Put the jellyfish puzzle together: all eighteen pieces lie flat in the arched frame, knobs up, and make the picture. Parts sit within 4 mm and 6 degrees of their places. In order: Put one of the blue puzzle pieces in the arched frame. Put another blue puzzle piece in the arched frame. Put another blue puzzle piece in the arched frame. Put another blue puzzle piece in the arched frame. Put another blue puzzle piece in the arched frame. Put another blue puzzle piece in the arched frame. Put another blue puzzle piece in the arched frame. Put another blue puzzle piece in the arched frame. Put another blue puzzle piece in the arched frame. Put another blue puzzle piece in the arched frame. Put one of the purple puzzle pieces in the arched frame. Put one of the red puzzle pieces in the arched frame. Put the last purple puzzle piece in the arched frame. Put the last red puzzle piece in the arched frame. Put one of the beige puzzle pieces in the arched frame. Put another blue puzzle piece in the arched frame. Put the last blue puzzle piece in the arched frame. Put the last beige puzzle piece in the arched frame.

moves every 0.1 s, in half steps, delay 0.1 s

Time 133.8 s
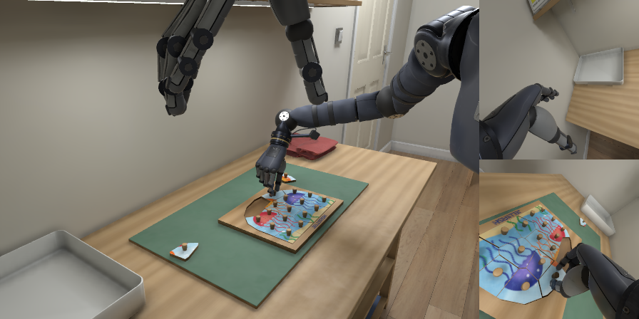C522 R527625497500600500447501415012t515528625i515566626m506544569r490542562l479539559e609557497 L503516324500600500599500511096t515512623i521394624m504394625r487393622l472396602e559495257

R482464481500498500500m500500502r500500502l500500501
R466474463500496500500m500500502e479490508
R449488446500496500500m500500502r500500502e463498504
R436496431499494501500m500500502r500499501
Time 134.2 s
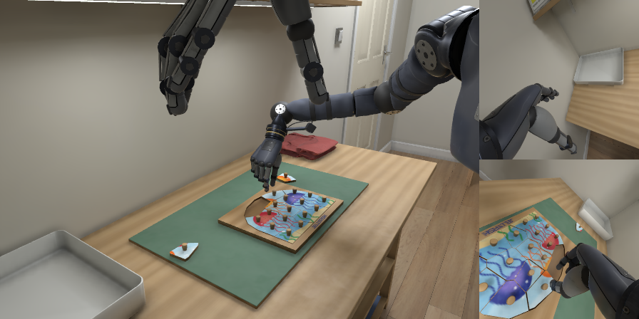C522 R520619489500600501449501414013t515528625i515566626m506544571r490542564l478539560e605555498 L503516324500600500599500511096t515512623i521394624m504394625r487393622l472396602e559495257

R427498420499492501500m500500502r500499501
R423498416500492500500r500499501
R423498416500492500500m500500502
R423500416499492501500
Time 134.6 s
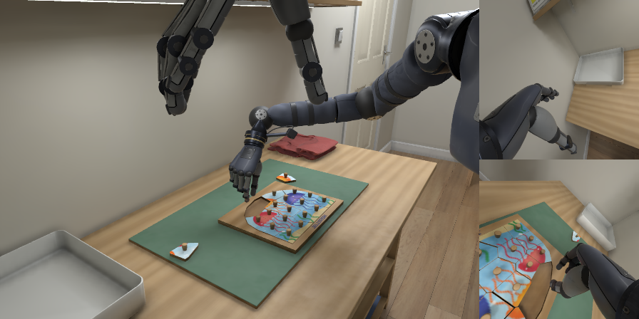C522 R504619471501600500454501411013t515528625i515566626m507544573r490540566l478539560e589560494 L503516324500600500599500511096t515512623i521394624m504394625r487393622l472396602e559495257

R424500414499492501500
R426500416499492501500
R423498416499492501500
R423498416500492500500
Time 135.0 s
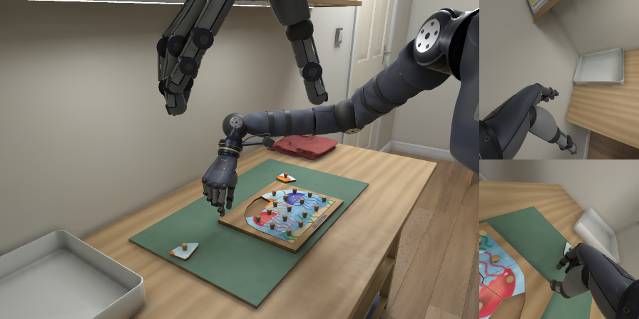C522 R487619453501600500460500408013t515528625i515566626m507544574r490540566l478539560e571566483 L503516324500600500599500511096t515512623i521394624m504394625r487393622l472396602e559495257

R424498417501492501500
R432500424500492503500
R442502433500494503500
R457510450500496500500
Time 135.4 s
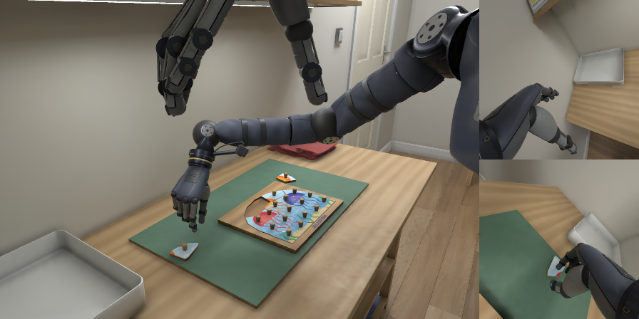C522 R472619436500600500465500406013t515528625i515566626m507544574r490540566l478539560e555567469 L503516324500600500599500511096t515512623i521394624m504394625r487393622l472396602e559495257

R469518466500496500500
R482520481
R491516489
R497510497
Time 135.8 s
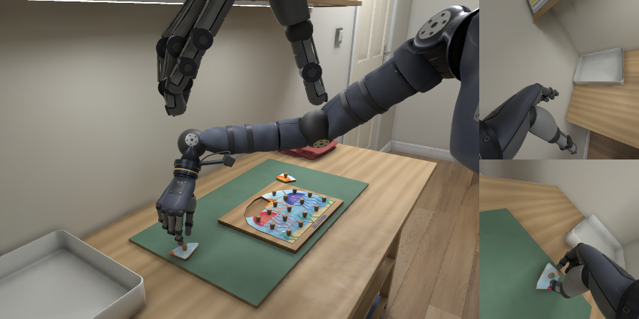C522 R467623431501600500467500406013t515528625i515566626m507544574r490540566l478539560e549567462 L503516324500600500599500511096t515512623i521394624m504394625r487393622l472396602e559495257

R500506500
hold
hold
hold
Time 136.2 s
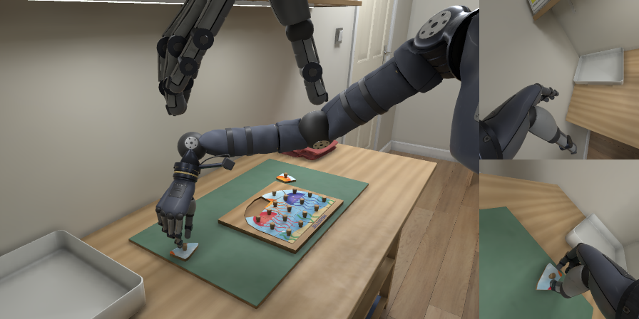C522 R467624431500600500467500406013t515528625i515566626m507544574r490540566l478539560e549567462 L503516324500600500599500511096t515512623i521394624m504394625r487393622l472396602e559495257

hold
hold
R500498503
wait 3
R499512499
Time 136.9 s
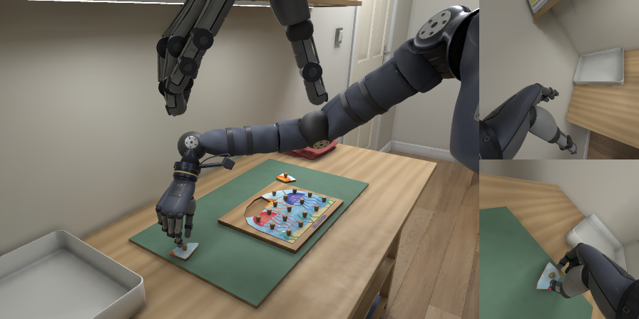C522 R467624431500600500467500406013t515528625i515566626m507544574r490540566l478539560e549567462 L503516324500600500599500511096t515512623i521394624m504394625r487393622l472396602e559495257

R499524499t500501500i500498500
R499524499
R500516500t500506500i500495500
R501508499t500507500i501493500
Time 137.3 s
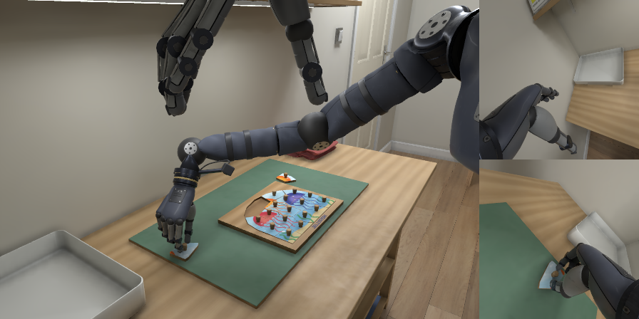C522 R467629431500600500467500406010t515529625i515564626m507544574r490540566l478539560e548568460 L503516324500600500599500511096t515512623i521394624m504394625r487393622l472396602e559495257

Ri501493500
R500502500t500506500i501493500
Rt500501499
Rt501506498i501494498m500500499l501500499
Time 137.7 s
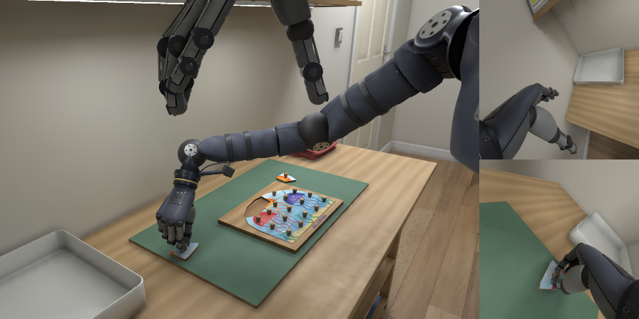C522 R467629431500600500467500406003t515534625i516559627m507544575r490540566l478539560e548568460 L503516324500600500599500511096t515512623i521394624m504394625r487393622l472396602e559495257

Rt501508497i501493497m500500497r500500497l501500497
R501500501t501510497i501492497
R501488501t500509498m500500497r500500497
R501476501500502500500m500500497r500500497l500500498
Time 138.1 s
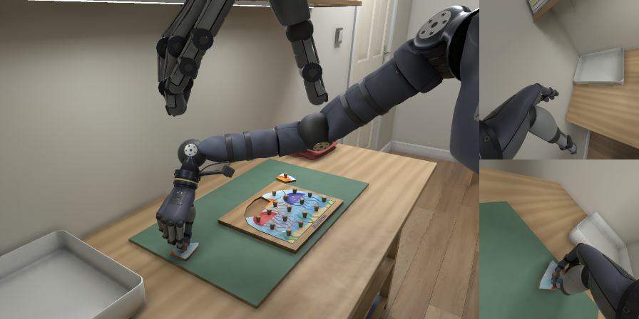C522 R467628431500600500467500406001t515535624i516558626m507544572r490540563l479539557e549568461 L503516324500600500599500511096t515512623i521394624m504394625r487393622l472396602e559495257

R504466504500508500500m500500497l500500498
R510462509500518500500
R519466520500536500500t501508498m500500497r500501498l500501498
R528472528500554500500
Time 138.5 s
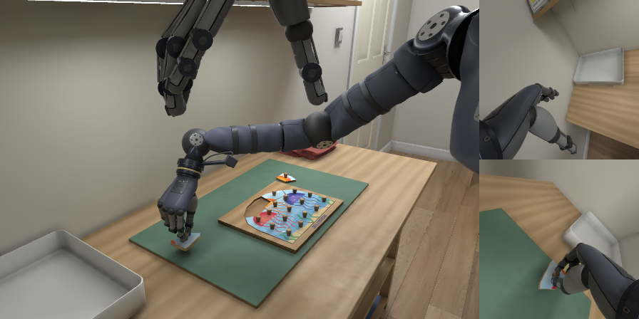C522 R469621433500600500453500412001t515535625i516558626m507544568r490540560l479539555e555569467 L503516324500600500599500511096t515512623i521394624m504394625r487393622l472396602e559495257

R536478535500570500500
R543484539500580500500
R544492541500584500500
R543496542499584501500e580526511
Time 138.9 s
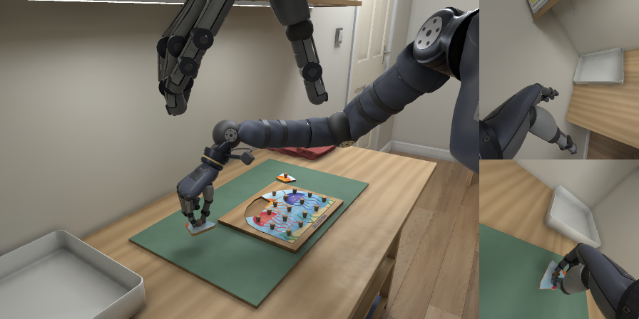C522 R478617442500600501412501452001t515535625i516558626m507544567r490541559l479540554e574572478 L503516324500600500599500511096t515512623i521394624m504394625r487393622l472396602e559495257

R541500541499584501500
R543502542499586499500
R543502542500586497500
R543502542501586499500
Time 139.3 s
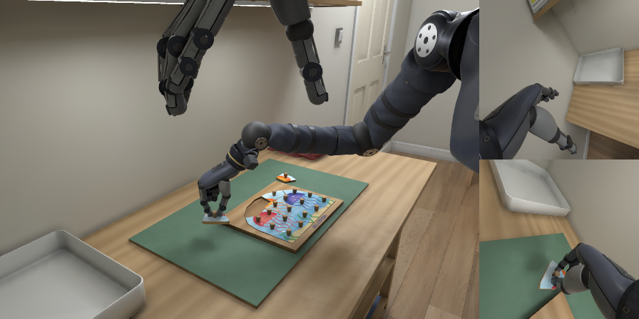C522 R487617451500600499401500513001t515535625i516558626m507544567r490541559l479540554e587580474 L503516324500600500599500511096t515512623i521394624m504394625r487393622l472396602e559495257

R543502542501586499500
R543502542501586499500
R544502541500586497500
R544502541500586497500
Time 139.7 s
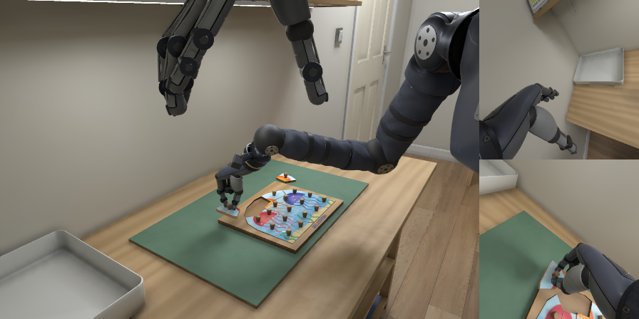C522 R497617461499600499429499571001t515535625i516558626m507544567r490541559l479540554e592588462 L503516324500600500599500511096t515512623i521394624m504394625r487393622l472396602e559494257

R544502541500586497500
R543504539500584497500
R538512535500576497500e474510460
R532520530500566497500
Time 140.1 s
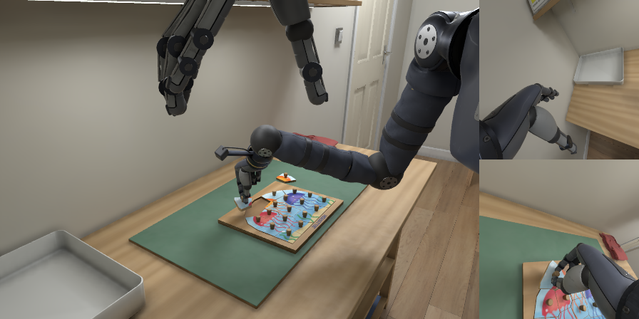C522 R506617470498600500483500599001t515535625i516558626m507544567r490541559l479540554e589592451 L503516324500600500599500511096t515512623i521394624m504394625r487393622l472396602e559495257

R524524522500552497500
R518524513500536497500
R512522508500522497500
R506518505500510497500
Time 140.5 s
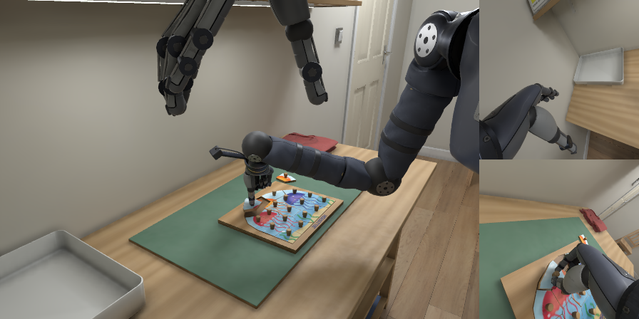C522 R510622474499600500513500599001t515535625i516558626m507544567r490541559l479540554e586593446 L503516324500600500599500511096t515512623i521394624m504394625r487393622l472396602e559495257

R501512501
R500506500500502500500
hold
R500500500500500500500
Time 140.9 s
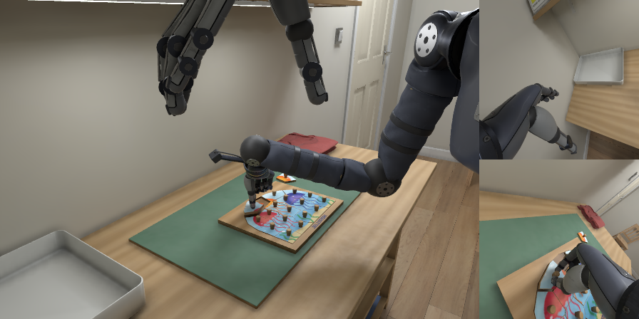C522 R510624474500600500515500599001t515535625i516558626m507544567r490541559l479540554e586593446 L503516324500600500599500511096t515512623i521394624m504394625r487393622l472396602e559495257

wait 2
R503500497
hold
R503504497
R501506499
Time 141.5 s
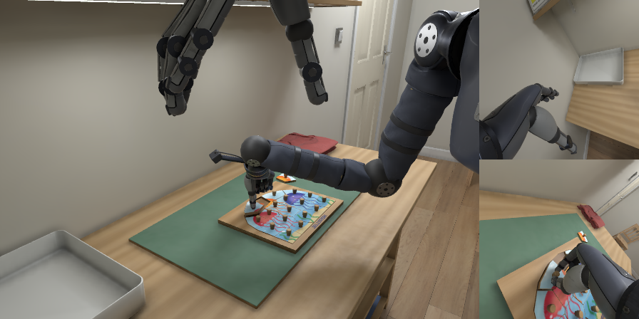C522 R511624474500600500515500599001t515535625i516558626m507544567r490541559l479540554e586593446 L503516324500600500599500511096t515512623i521394624m504394625r487393622l472396602e559495257

R500508500
R500510500
R501510499
R500508497t501506498i501494498
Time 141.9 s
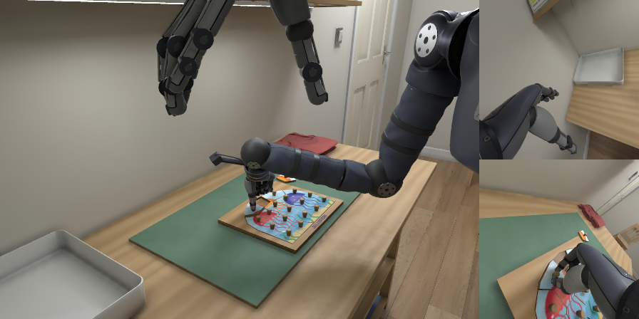C522 R511626474500600500515500599001t515535625i516558626m507544567r490541559l479540554e587593445 L503516324500600500599500511096t515512623i521394624m504394625r487393622l472396602e559495257

R499506499t500502500i500498500
Rt500499500i500501500
Rt500498500i500502500
R500500500t500497500i500503500
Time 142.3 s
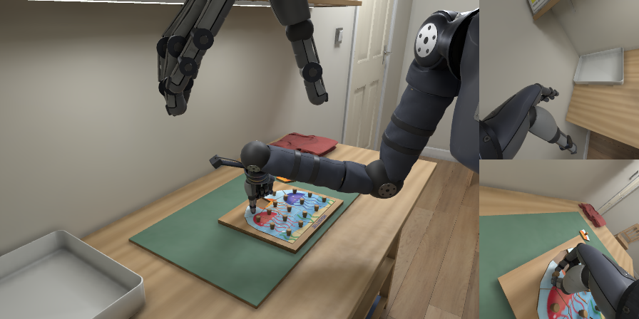C522 R511627474500600500515500599003t515534625i516559626m507544567r490541559l479540554e587593445 L503516324500600500599500511096t515512623i521394624m504394625r487393622l472396602e559495257

Rt500496500i499504500
Ri499504500m500500502r500500502l500500502
Rt500498499r500500503l500499504
Ri500501499r500500504
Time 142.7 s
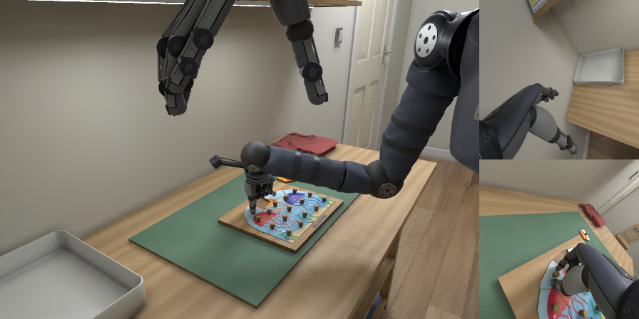C522 R511627474500600500515500599009t514530625i515563626m507544568r490541560l479540555e587593445 L503516324500600500599500511096t515512623i521394624m504394625r487393622l472396602e559495257

Rm500500502l500499504
R500498500t501498500i500502499r500500502l500500502
R500488500i500503500m499500502r499500502
R501476501m499500502
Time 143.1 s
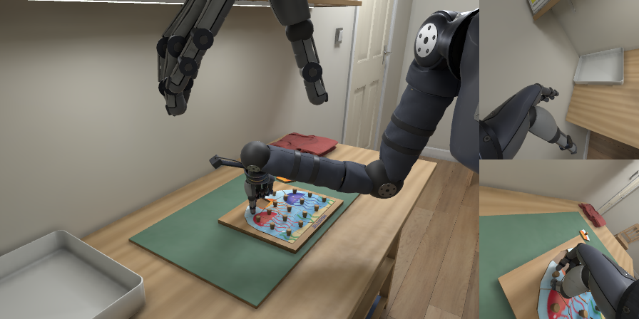C522 R511627473500600500515500599011t515529624i515564625m507544570r490541564l478539559e587593445 L503516324500600500599500511096t515512623i521394624m504394625r487393622l472396602e559495257

R506466511500498500500t500499500m500500502l501500501
R512464525500496500500m500500502r500499501
R525474547500494500500m500500502e524492539
R536488568500492500500
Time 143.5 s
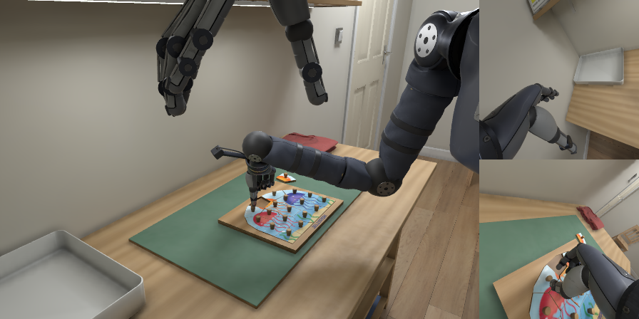C522 R512620477500600500513500599013t515528624i515566625m506544572r490540566l479539560e589592450 L503516324500600500599500511096t515512623i521394624m504394625r487393622l472396602e559494257

R544496589500488500500
R551498601500486500500m500500501
R553498605500486500500
R553500605500488500500
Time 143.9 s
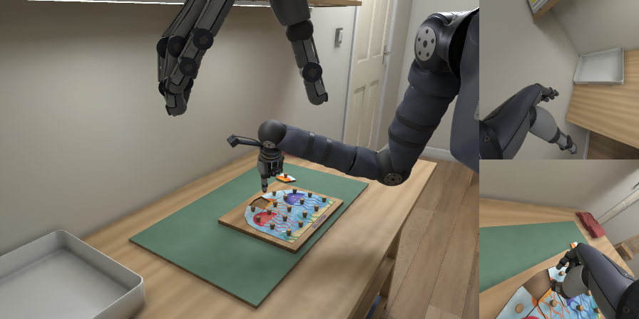C522 R523619497500600500504500600013t515528624i515566625m506544574r490540566l479539560e601589461 L503516324500600500599500511096t515512623i521394624m504394625r487393622l472396602e559494257

R556500605500488500500e559474548
R554500604500486500500e557470547
R548498596501488501500e547472538
R542500582501490501500
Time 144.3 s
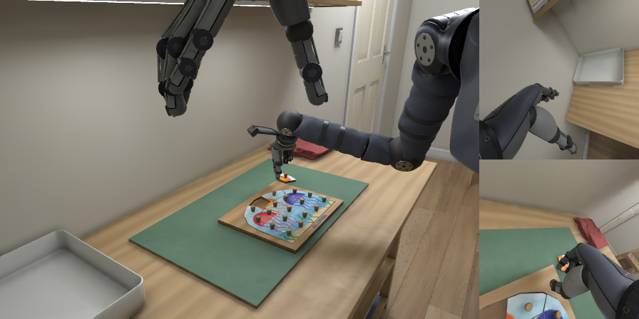C522 R534619520500600499493501600013t515528624i515566625m506544574r490540566l479539560e613583470 L503516324500600500599500511096t515512623i521394624m504394625r487393622l472396602e559495257

R532510562500492500500
R523518543500494500500
R512520525
R508518512
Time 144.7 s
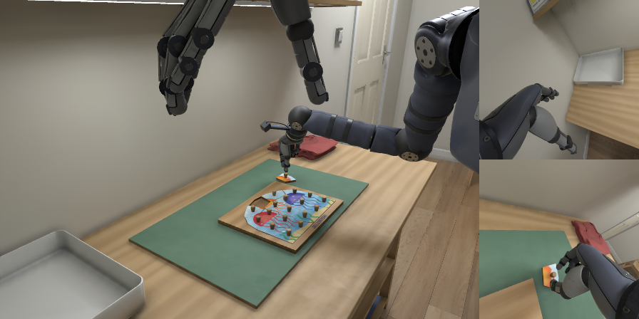C522 R540622533500600499488501599013t515528624i515566625m506544574r490540566l479539560e616580473 L503516324500600500599500511096t515512623i521394624m504394625r487393622l472396602e559494257

R504512504
R501506501
hold
hold
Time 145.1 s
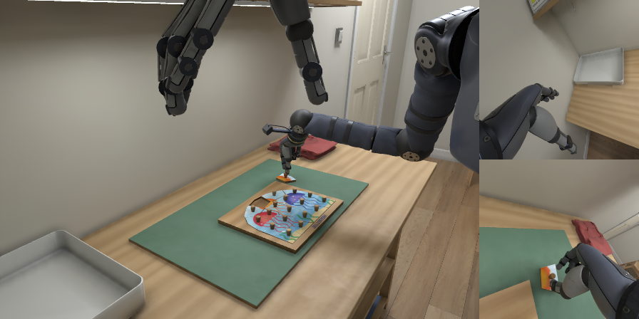C522 R541624534500600499488501599013t515528624i515566625m506544574r490540566l479539560e616581473 L503516324500600500599500511096t515512623i521394624m504394625r487393622l472396602e559494257

hold
R500512500i500499500
R500522500i499500500
R501522499t500505499i500496499m500500499r500500499l500500499
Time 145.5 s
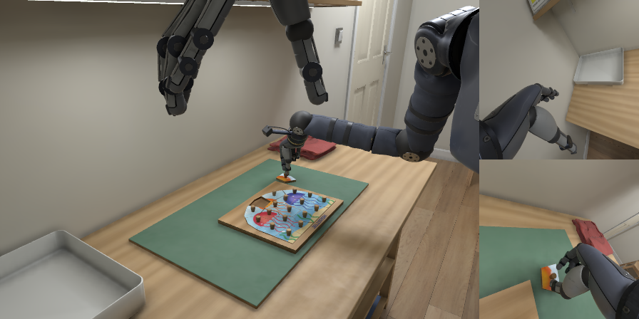C522 R541627534500600499488501599013t515528624i515566625m506544574r490540566l479539560e616581472 L503516324500600500599500511096t515512623i521394624m504394625r487393622l472396602e559494257

R500514500t500503500i500497500m500499500r501500500l500500499
R501508501t500504500i501496500r500500501l500500499
R500504500t500502501i500497501m500500501r500500501l500500501
R500502500t499503500i500496500l500500501
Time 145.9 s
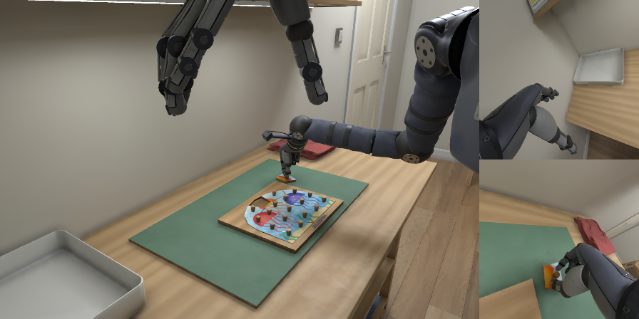C522 R541629534500600500488500599006t515532624i516562626m506543574r490540566l479539559e616582471 L503516324500600500599500511096t515512623i521394624m504394625r487393622l472396602e559494257

Rt499504500i500495500
Rt500505500i501494500
hold
R500498500t501503499i501496499m500500499r500500499l500500499
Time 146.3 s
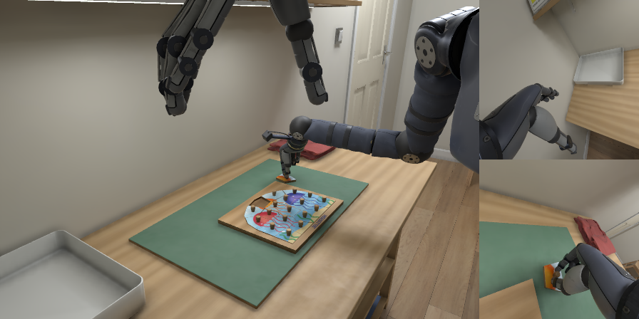C522 R541629534500600500488500599002t515534625i516559626m506544574r490540566l478539560e616582471 L503516324500600500599500511096t515512623i521394624m504394625r487393622l472396602e559494257

R500488500t501505498i501494497m500500497r500500497l501500497
R499476499500498500500
R497466492500490500500t501509498i501492498m500500497r500500497
R494462483500480500500m500500497r500500497l500500497
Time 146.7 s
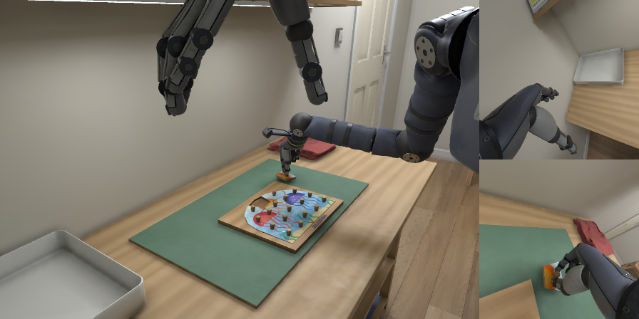C522 R541624533500600500485500599002t515534624i516558625m506544571r490540563l479539557e617581472 L503516324500600500599500511096t515512623i521394624m504394625r487393622l472396602e559494257

R485466470500464500500e530480517
R475472456500448500500m500500497r500501497l500501498e538474521
R469480442500434500500e541470521
R465486435500424500500e538464527
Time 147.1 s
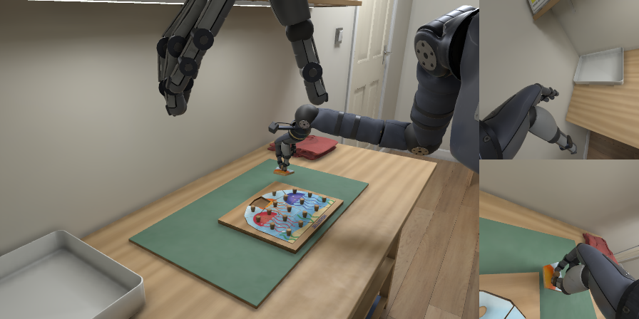C522 R536618524500600500450500587001t515535625i516558626m506544568r490540560l479540554e624576476 L503516324500600500599500511096t515512623i521394624m504394625r487393622l472396602e559494257

R463492431500420500500m500500498r500501499l500501499e531456534
R462496429499418501500
R462500429499418501500
R463500431499418501500
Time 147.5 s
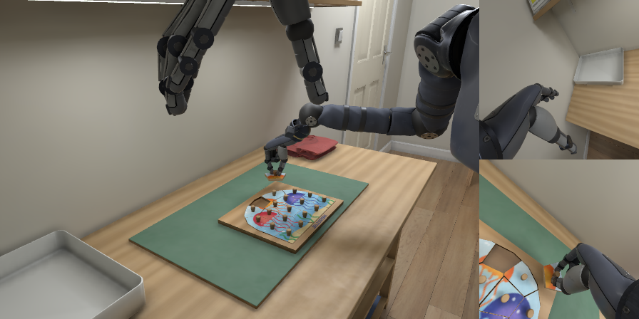C522 R527617509500600501409500542001t515535625i516558626m507544566r490541559l478541554e629565485 L503516324500600500599500511096t515512623i521394624m504394625r487393622l472396602e559494257

R463500431497418500500
R462502432497418500500
R466508439499426501500
R471514449499438501500
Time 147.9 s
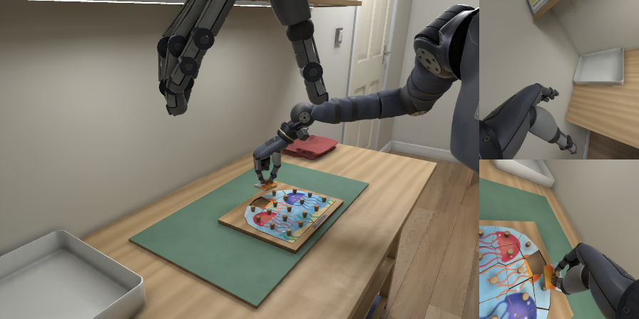C522 R520618494500600500401501484001t515535625i516558626m507544566r490541559l478541553e621553497 L503516324500600500599500511096t515512623i521394624m504394625r487393622l472396602e559494257

R477520460499452501500
R483522471499464501500
R491520483500478500500
R494516492500490500500
